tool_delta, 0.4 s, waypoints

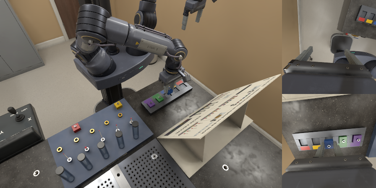R 134 596 533, 0 100 0, -82 0 -58, 29. L 264 425 848, 0 100 0, -74 0 -67, 110. Base. Camera 664, 0 77 64, 100 0 0

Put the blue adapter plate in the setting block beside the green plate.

R500500501500500500471 L500501499 B500500501
